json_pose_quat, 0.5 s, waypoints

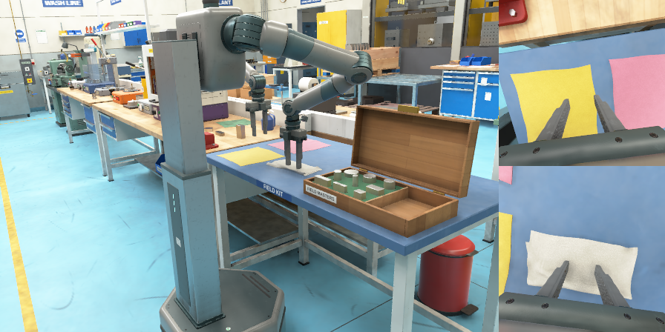R 361 -95 16, 0 1 -100, 8 -100 -1, 60. L 406 241 99, 0 0 -100, 100 1 0, 56. Base. Camera -724 -1501 566, 50 82 -30, 85 -53 -5
{"right": {"position": [0.361, -0.095, 0.016], "rotation": [0.004, -0.999, -0.039, -0.001], "gripper": 0.060}, "left": {"position": [0.406, 0.241, 0.099], "rotation": [0.000, 0.705, 0.710, 0.001], "gripper": 0.056}, "base": [0.000, 0.000, 0.000]}

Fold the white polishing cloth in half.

{"right": {"position": [0.360, -0.095, 0.011], "gripper": 0.057}}
